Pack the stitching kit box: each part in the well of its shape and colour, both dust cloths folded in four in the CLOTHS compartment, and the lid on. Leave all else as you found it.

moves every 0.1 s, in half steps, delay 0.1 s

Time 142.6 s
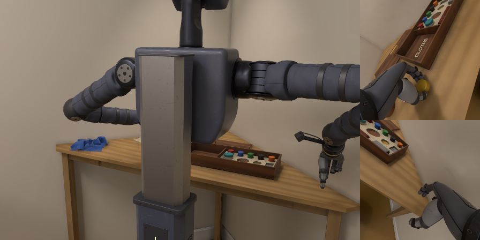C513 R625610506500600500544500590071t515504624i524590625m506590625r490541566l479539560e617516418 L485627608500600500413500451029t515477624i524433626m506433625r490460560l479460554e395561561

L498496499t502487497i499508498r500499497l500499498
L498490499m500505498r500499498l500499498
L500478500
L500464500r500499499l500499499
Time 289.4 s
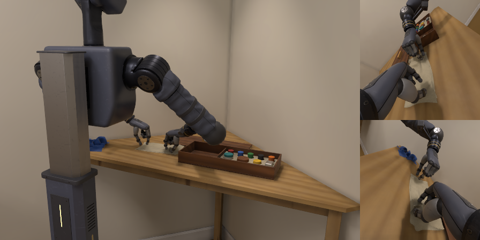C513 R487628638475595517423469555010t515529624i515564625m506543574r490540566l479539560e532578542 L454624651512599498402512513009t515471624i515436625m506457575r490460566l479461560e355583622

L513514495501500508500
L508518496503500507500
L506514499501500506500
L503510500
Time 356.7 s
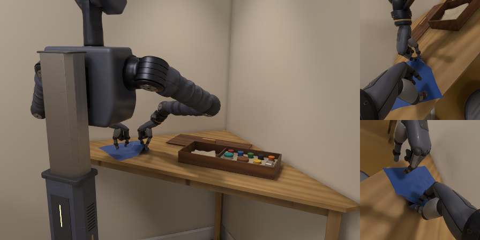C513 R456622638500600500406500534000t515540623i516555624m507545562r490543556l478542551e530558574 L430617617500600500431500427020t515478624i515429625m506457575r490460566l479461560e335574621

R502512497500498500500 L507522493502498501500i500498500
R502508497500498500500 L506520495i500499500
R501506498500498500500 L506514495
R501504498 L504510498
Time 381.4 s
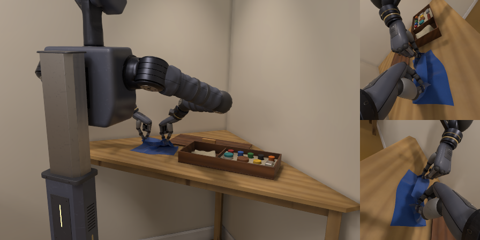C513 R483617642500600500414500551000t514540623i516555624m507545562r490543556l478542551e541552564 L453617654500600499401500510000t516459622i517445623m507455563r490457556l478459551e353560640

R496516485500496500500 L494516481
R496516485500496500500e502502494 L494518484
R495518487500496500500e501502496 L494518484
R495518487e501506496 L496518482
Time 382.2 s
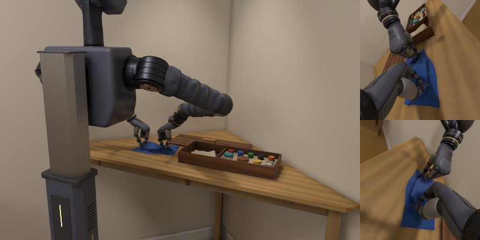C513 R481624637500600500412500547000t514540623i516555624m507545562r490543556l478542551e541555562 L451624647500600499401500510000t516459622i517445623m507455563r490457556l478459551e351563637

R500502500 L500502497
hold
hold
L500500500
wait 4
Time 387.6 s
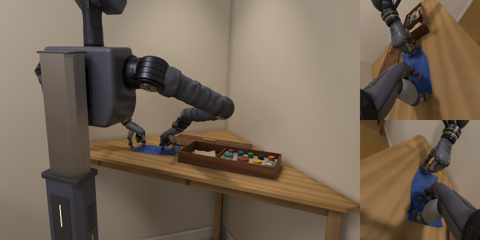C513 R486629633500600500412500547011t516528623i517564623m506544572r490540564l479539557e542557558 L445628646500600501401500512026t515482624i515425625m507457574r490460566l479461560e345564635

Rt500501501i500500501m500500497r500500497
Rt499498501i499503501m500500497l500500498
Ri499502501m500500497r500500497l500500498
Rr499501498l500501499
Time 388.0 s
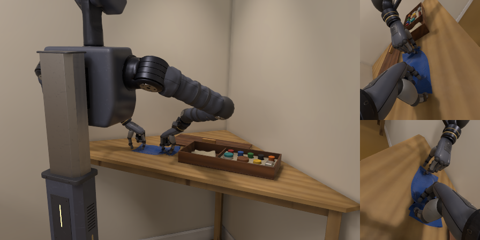C513 R485629634500600500412500547007t516532623i516563624m506544567r491540560l479540554e542557558 L445628646500600501401500512026t515482624i515425625m507457574r490460566l479461560e345564635

Rt500497501i500501501m500501500r499501500
Ri500502501m500500502r500501502l500500501
Rm500500503l500499502
Rm500500503r500500502l500499502
Rt499497501m500500503r500500502l500499502
L500498500
R503502500t499494501i499505501m500500502r500500502l501500502 L500492500
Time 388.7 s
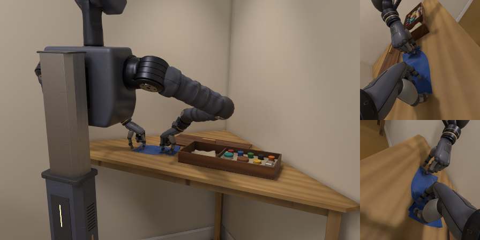C513 R485629634500600500412500547009t516530623i516564625m506544570r490541562l478539556e542557558 L445628646500600501401500512026t515482624i515425625m507457574r490460566l479461560e345564635

R504504498t500493501i499507501m500500502r500500502 L503488500
R506504499t500487501i499513501m500500502l500500502 L508488499
R504504498t500492501i500507500m500500502r500500502l500500502 L514490498
R504504498500498500500t500487500i500512499 L520494497
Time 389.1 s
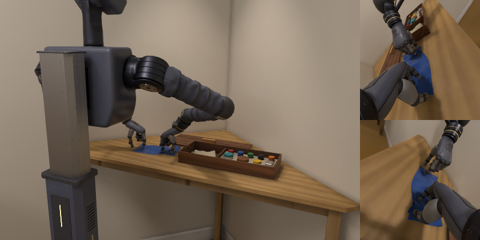C513 R486629634500600500412500547017t515525624i515570626m506544573r490541564l479539558e542557558 L446626646500600501401500512026t515482624i515425625m507457574r490460566l479461560e346563636

R504504498t500492500i500506499r500499501 L521500495
R504504498500500500500t500487500i500507500 L520506497
R505504496t500488500 L517512497
L511514498
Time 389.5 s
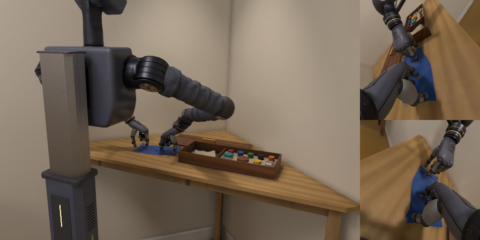C513 R486629633500600500411500546032t515515624i515580625m506544574r490540566l479539560e542557557 L450626645500600500401500512026t515482624i515425625m507457574r490460566l479461560e349564636

R504504498t500493500 L508512499
L504508498
Rt500498500 L500508500
Rt500506500i500495500 L500508500
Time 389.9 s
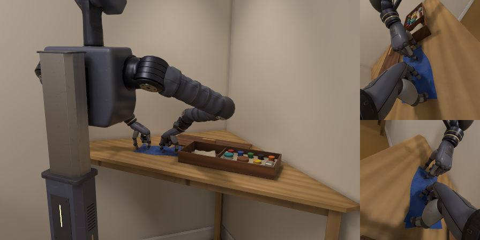C513 R487629633500600500411500546041t515507624i515582625m506544574r490540566l479539560e543557557 L452628645500600500401500512026t515482624i515425625m507457574r490460566l479461560e351566636

Rt501514500i501489500m500500497r500500498l500500498 L500508500
Rt501520499i501484498r500500497
R500502500m500500497l501500497
Ri500494499m500500497r500500497
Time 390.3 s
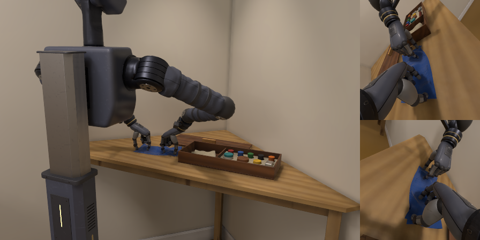C513 R487629633500600500411500546026t515517624i516572625m506544572r490540564l479539558e543557557 L452629645500600501401500512026t515482624i515425625m507457574r490460566l479461560e351566636

Rt500503500m500500497r500500497l501501497
Ri499501501m500500497r500500497
Rt500500501m500500497r500501498l500500498
Rt500499501m500500499l500500499 Lt501499501
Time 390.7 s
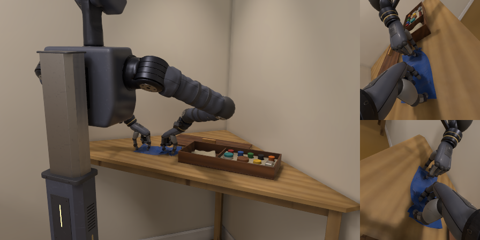C513 R487629633500600500411500546014t515526624i516567624m506544568r491540560l479540555e543557557 L452629645500600501401500512026t515482624i515425625m507457574r490460566l479461560e352566636

Rm500500501r499501501l500500501
Rm500500503r499500502 Li500499501
Rm500500503r500500503l500500502 L500504500i500499500
Rm500500503l500499502
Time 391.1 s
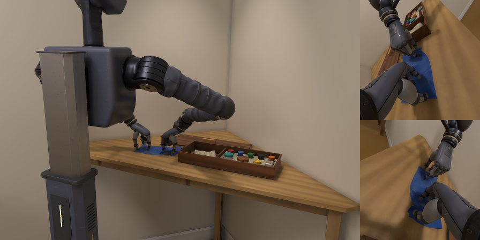C513 R487629633500600500411500546015t515525624i515567625m507543569r490541561l479540555e543557557 L452629645500600501401500512026t515482625i515424626m507457574r490460566l479461560e352566636

Rr500500502
Rm500500502l500500501 L498502499t501502500i500499500
Ri500500501 L497502500i500499500
Rr500500501l500500501 L496504499t501504499i500497500
Rm500500501 L494504501t500505499
Rt499500500i500498500 L494502501t500507499i500496500
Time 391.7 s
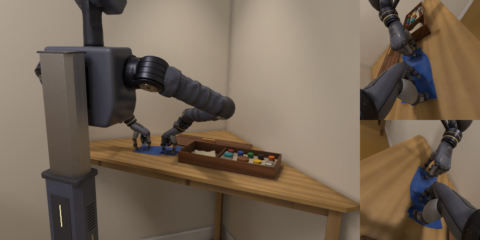C513 R487629633500600500411500546015t516525624i515568626m507543572r490541564l478539558e543557557 L451629645500600501401500512028t515483624i515422625m507457574r490460566l479461560e351566636

L494502501t500506500
Lt500506500i500496500
Rt500501500 L496502502t500502500i500496500
L496502502t500501500i501495500
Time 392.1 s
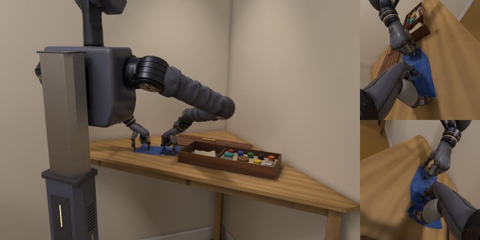C513 R487629633500600500411500546014t515525624i515566626m507543572r490541564l478539558e543557557 L451629645500600501401500512037t515490624i515419625m507457574r490460566l479461560e350566636

L497502500i501495500
L497502500i500496500
hold
hold
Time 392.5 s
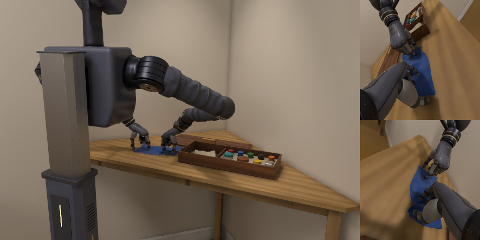C513 R487629633500600500411500546014t516526624i515566626m507543572r490541564l478539558e543557557 L450629645501600501401501512040t515491624i515414625m507457574r490460566l479461560e349566635

hold
L500504500i500500501
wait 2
L500506500
Li500500499
Li500500499
hold
L499506502i500501500
hold
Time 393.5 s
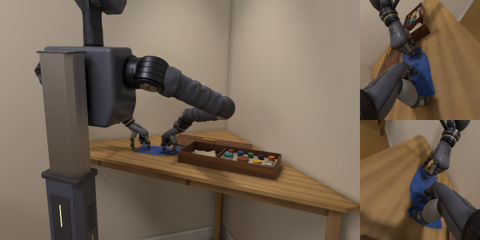C513 R487629633500600500411500546014t515526624i515566626m507543572r490541564l478539558e543557557 L450629645501600500401501512040t515491624i515415625m507457574r490460566l479461560e349566635

hold
R500504500500500503500m500500501 Lt499500501
R503502500505500511500i499500500r500500501l501500501 Li500502501
R503500500508500516500t500499500i500502500m500500502
R504500498509500519500i500503500r500500502
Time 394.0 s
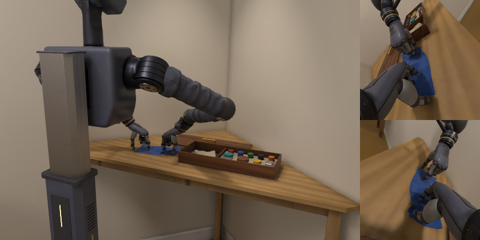C513 R487629633494600503412493546014t515526624i515567626m507543573r490541565l479539559e543558554 L450629645501600500401501512040t515491625i515415626m507457574r490460566l479461560e349566635

R504500498509500519500t500499500l500500501 Li500502500
R506502499509500519500t500499500
R507502497508500516500
R508504496t500499501
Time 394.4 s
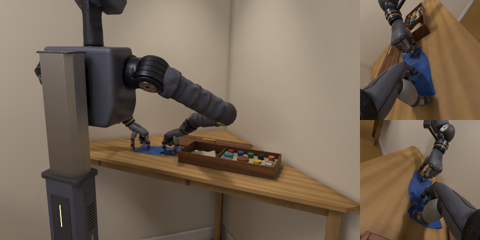C513 R487628632482598509413480546016t515525624i515569626m507543574r490541566l479539560e543561550 L450629645501600500401501512040t515491625i515415626m507457574r490460566l479461560e349566635

R508504496t500498501 Lt500500499
R508504496t500496501
R509502494t500495501 L499506502
R512502494t500494501
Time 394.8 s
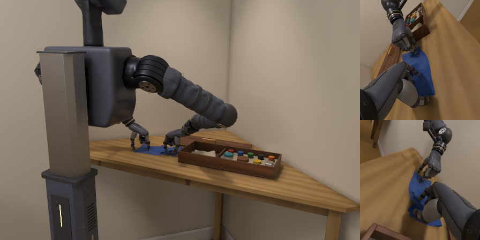C513 R489628632480598510414478545014t515527624i515569626m507543574r490541566l479539560e543562547 L450629645501600500401501512039t515490624i515415626m507457574r490460566l479461560e349566635

R512502494t500494501 L499508502
R512502494t500494501
R512502494 Li501502500
R509502494
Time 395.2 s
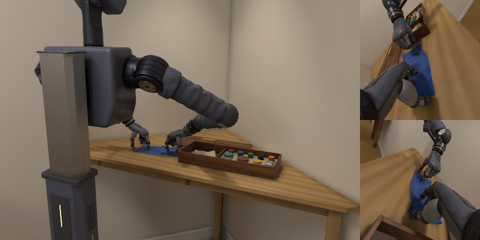C513 R491628630480598511414478545016t515525625i515569626m507543574r490541566l479539560e544562546 L450629645501600500401501512039t515491624i515416625m507457574r490460566l479461560e349566635

R508504496t500495500
R507504497 Lt500500501
R505502496 Li500502500
hold
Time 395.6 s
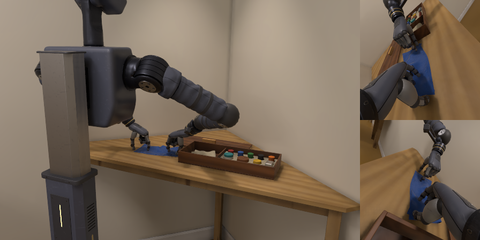C513 R492628629480597511414478545018t515523624i515569626m507543574r490541566l479539560e545562544 L450629645501600500401501512039t515490624i515416625m507457574r490460566l479461560e349566635

hold
L497506500
Rt501498501
hold
R502502501t500499501
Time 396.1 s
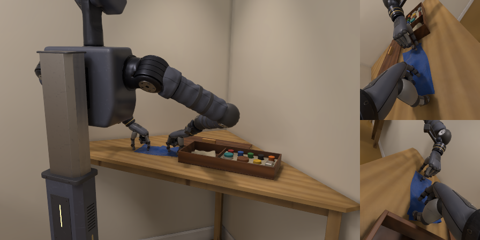C513 R492628629480598510414478545018t515523624i515569626m507543574r490541566l479539560e545561544 L450629645501600501401501512039t515490625i515416625m507457574r490460566l479461560e350566635

hold
Rt500498500 Lt500501499
R499500502 L499502502
R499494502t500497500i500502500 L499496502t499501499
R498484503498500499500 L499486502i500502500
R495476504498498496500i500503500 L497476500t500500501i499500500
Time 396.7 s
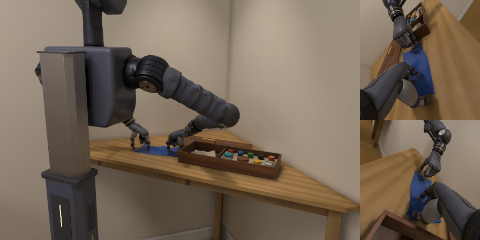C513 R492627629481598510414478545020t515522625i515570626m507543574r490541566l479539560e545561544 L450629645500600500401500512039t515491624i515417625m507457574r490460566l479461560e349565636

R489474505497498493500 L493468500i500499500
R487476508497498493500t500498500i500503500 L486466500500498500500i500498500
R483478510497496493500 L480468500500496500500
R480484510496494495500t500497500i500504500 L474470501499496502500
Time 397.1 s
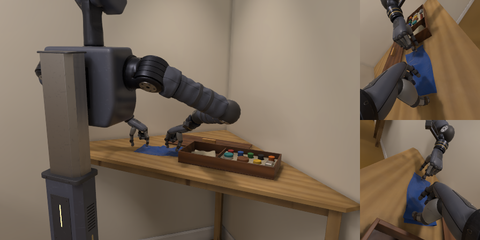C513 R491622630484598508412482545022t515521625i515573626m507543574r490541566l479539560e546558547 L448623645500600501401500512040t515491625i515416625m507457574r490460566l479461560e347563636

R478490514496496495500 L470472501499496502500
R477492515497496493500t500496500i500504500 L468474500500496500500
R477492515496496492500 L467476498500496500500
R477492515497496493500t500496500i499503500 L467476498499496502500
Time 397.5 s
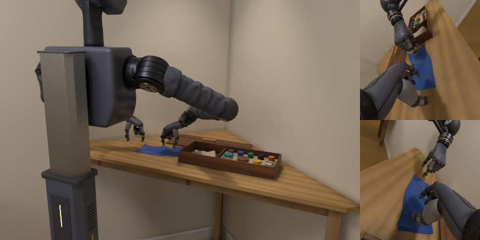C513 R486619633489599505410488542028t515517625i515577626m507543574r490541566l479539560e545557552 L442616645500600501400500508040t515491625i515416625m507457574r490460566l479461560e340559636

R477492515497496493500 L466474500499496502500
R477494515497494493500t500496500i500503500e488488533 L467474501500494500500
R478496514497494493500 L466478500500494500500
R481498513499496494500i500503500 L464480499500496500500
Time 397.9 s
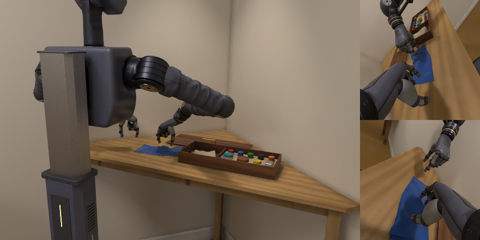C513 R481618636494600502408493539033t515513625i515580626m507543574r490541566l479539560e542555560 L434611645500600501400500504040t515491625i515416625m507457574r490460566l479461560e333555634

R483502510498498496500 L464478499498494499500
R486504510500498497500t500499500 L464480499497494500500
R486506510500498497500 L463482500499494502500
R487506508500498497500t500498500i500501500 L463482500500492500500
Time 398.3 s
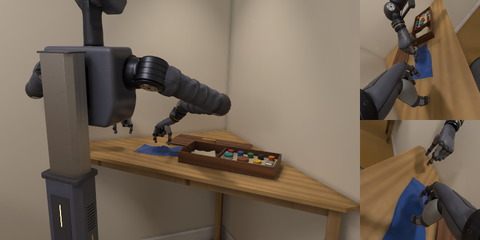C513 R478618639497600501407497536037t515511625i515583626m507543574r490541566l479539560e539555565 L426606645500600500400500500040t515491625i515416625m507457574r490460566l479461560e325550631

R487508508 L461484499500492500500
R487508508498498499500 L462484498500494500500
R488506506 L470486498500496500500
R492504504501498498500 L478490499500496500500
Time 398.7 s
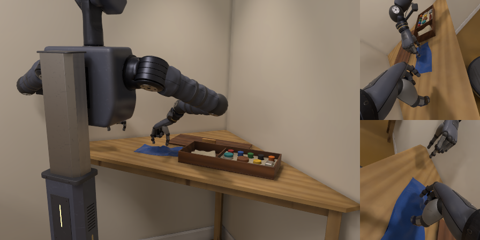C513 R474620641499600500406499535039t515510625i515583626m507543574r490541566l479539560e536556568 L417602645500600500400500494040t515491625i515416625m507457574r490460566l479461560e316544626

R496504502 L486494500
R496502502 L493496500
L497498500
R500500500
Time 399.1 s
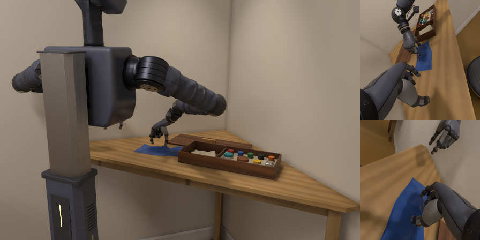C513 R473621642499600500406499534039t515510625i515583626m507543574r490541566l479539560e536556569 L414601645500600500400500493040t515491625i515416625m507457574r490460566l479461560e314542624

hold
hold
R500502500
R500504500
R500508500
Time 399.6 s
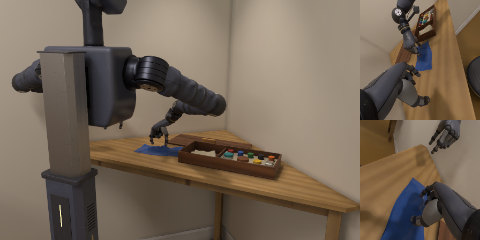C513 R474621642499600500406499534039t515510625i515583626m507543574r490541566l479539560e536556569 L414601645500600500400500493040t515491625i515416625m507457574r490460566l479461560e314542624

R500510500
R500514500498500499500
R500516500
R500518500
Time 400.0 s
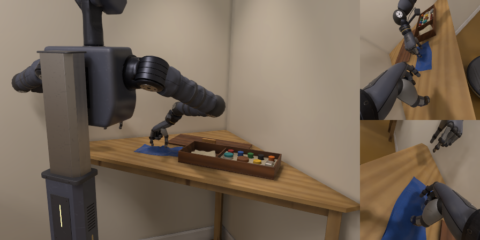C513 R474624642500600500406500534039t515510625i515583626m507543574r490541566l479539560e535557569 L414601645500600500400500493040t515491625i515416625m507457574r490460566l479461560e314542624

R499516502500498500500
R500514500
R500512500
R500510500
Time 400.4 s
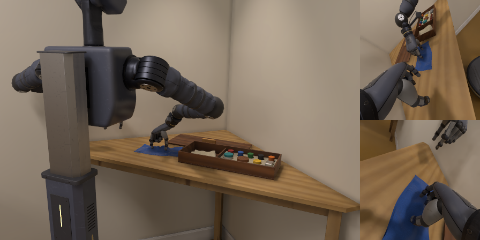C513 R474627642500600499406500533039t515510625i515583626m507543574r490541566l479539560e533559570 L414601645500600500400500493040t515491625i515416625m507457574r490460566l479461560e314542624

hold
R500502500
hold
R500500500
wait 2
R500500500
R500504500
R500506500
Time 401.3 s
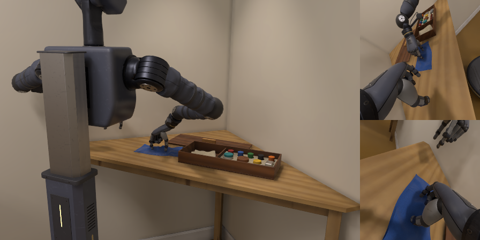C513 R473628642500600500406500533039t515510625i515583626m507543574r490541566l479539560e533560570 L414601645500600500400500493040t515491625i515416625m507457574r490460566l479461560e314542624

R500506500
R500506500
R500506500
R501508498t501503500i501496500
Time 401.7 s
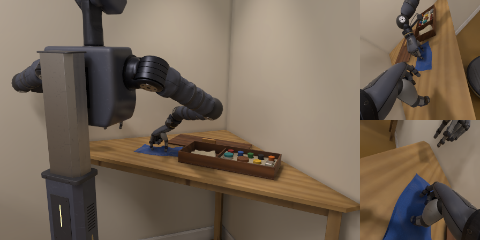C513 R473629642500600500406500533039t515509625i515583626m507543574r490541566l479539560e532560570 L414601645500600500400500493040t515491625i515416625m507457574r490460566l479461560e314542624

Rt501513499i501486499m500500498r500500498l500500498
Rt501524497i502477497m500500497r500500497l501500497
Rt501526495i502476495m500500497r500500497
Rt501519496m500500497r500500497l501501497
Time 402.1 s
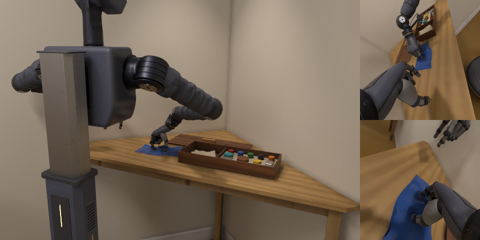C513 R474629642500600500406500533016t515524623i516566624m507543572r490540564l479539558e532561570 L414601645500600500400500493040t515491625i515416625m507457574r490460566l479461560e314542624

Rt501507499i500496499m500500497r500500497
R498502499t500500501i499502501r500500498l500500499
Rt500492502i499509503m500500501r500500501l501500501
Rt499484503i498516503m499500505r500499503l500499504
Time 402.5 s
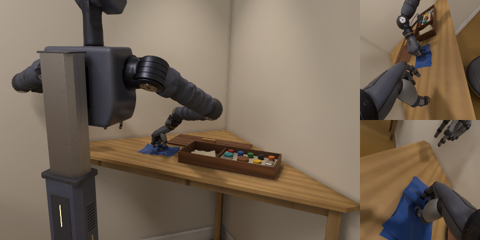C513 R473630642500600500406500533000t516535621i517558622m507543569r490540561l479540555e532561570 L414601645500600500400500493040t515491625i515416625m507457574r490460566l479461560e314543624

Rt499482503i499517503
Rt499484502i499515502m500500502r500500502l500500502
Rt499487501i499510501m500500501r500500502l500500501
Rt500490501i499507501
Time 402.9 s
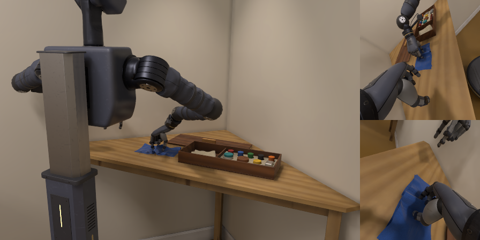C513 R473629642500600500406500533023t515521624i515574625m506543573r490540564l479539559e532561570 L414600645500600500400500493040t515491625i515416625m507457574r490460566l479461560e314542624

Rr500500501
Rt501506500i501497500
Rt501517498i501486498m500500498r500501498l500500498
Rt502527495i503477495m500500497r500500497
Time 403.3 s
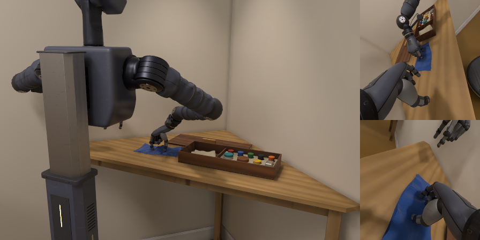C513 R473629642500600500406500533030t515515624i515578626m506543574r491540566l479539559e532561570 L414601645500600500400500493040t515491625i515416625m507457574r490460566l479461560e314542624

Rt502528493i503476493m500500497l501500497
Rt502519495i502484495m500500497r500500497
R500504500t500505499i500497500m500500497r500500497l501501497
R500504500t500498502i499502502m500500497
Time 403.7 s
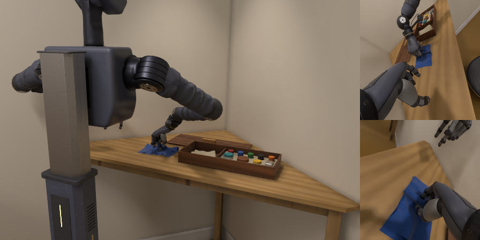C513 R473630642500600499406500533000t516541620i517556621m506543570r491540562l479539556e532561570 L414601645500600500400500493040t515491625i515416625m507457574r490460566l479461560e314543624

R500506500t500497502i499503502m500500497r500500497l500500498
Rt500496502i499504502m500500497l500500498
R501508498t499495502i499504502m500501498r499501498l500501498
Rt499494502i499505502r499501500l500501500
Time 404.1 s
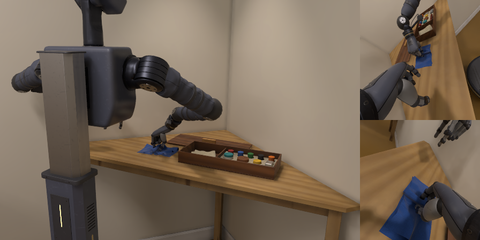C513 R473630642500600500406500533000t516540621i517558623m506543566r491540559l479540554e532561570 L414600645500600500400500493040t515491625i515416625m507457574r490460566l479461560e314542624

Rt499491503i499507502m500500502r500500503l500500502
Rt499487503i499510502m500500504l501499505
Rt499486503i499511502m500498505r500500506l500499504
R503508500t499486502i499510502m500498504r499501504l500500503
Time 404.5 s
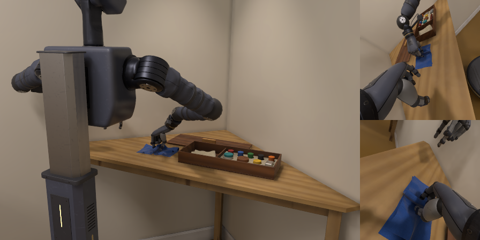C513 R473630642499600500406500533003t516535622i516562624m506544568r491540562l479540556e532561570 L414600645500600500400500493040t515491625i515416625m507457574r490460566l479461560e314542624

Rt499486502i498509502m500499504r500501503l500500502
Rt499487501r500500502
R504508498t499490501i498507501
Rt500503501i500499500m500502502
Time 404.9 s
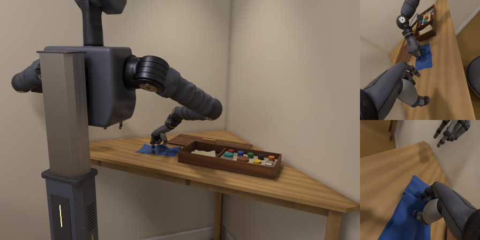C513 R473629642500600500406500533017t515523624i515568625m506542573r490540566l479540559e532561570 L414600645500600500400500493040t515491625i515416625m507457574r490460566l479461560e314542624

R501508498t501515498i501489498m500502499r500500498l500500499
R501506498t502524494i503480494m500500497r500500497l500500497
Rt503526492i504478492m500500497r500500497
Rt502518494i503484494m500500497r500500497l501501498
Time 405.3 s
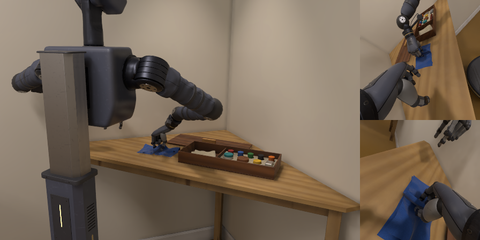C513 R473630642500600499406500533000t516538621i517555622m507543571r490540564l478540557e532561570 L414601645500600500400500493040t515491625i515416625m507457574r490460566l479461560e314543624

R500502500t501511496i501490496m500500497r500500497l501501498
R500504500t501510497i501490497m500500497r500500497l501501498
Rt501507498i501493498m500500497r500500497l500500498
R500506500t501503500i501496500m500500497r500500497l500500498
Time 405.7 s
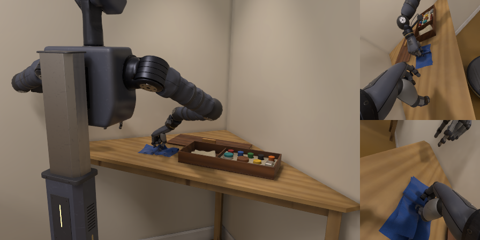C513 R473630642500600500406500533000t516540621i517555623m507543568r490540560l479541554e532561570 L414600645500600500400500493040t515491625i515416625m507457574r490460566l479461560e314542624

Rt500501500i500498500m500500497l500500498
R501506498t500501501i499499500r500501498l500501498
Rt500500501i499501501m500501499
Rt500505499i500496499m500501500r499502500l500500501
R503506500t501512496i502488496l500500501
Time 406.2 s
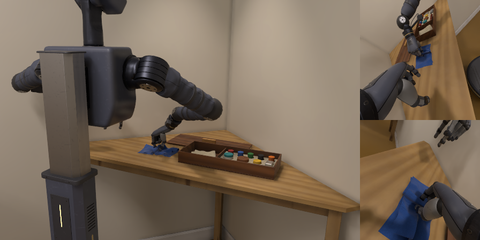C513 R473630642500600500406500533000t516539622i516556624m507544564r490541557l478541552e532561570 L414600645500600500400500493040t515491625i515416625m507457574r490460566l479461560e314542624

Rt502518493i503482492m500501500r499501500
Rt502519492i503481491m500501499r500501499l500500499
Rt502519492i504481491r500501498
Ri503480491
Rt501519492m500500499l500501499
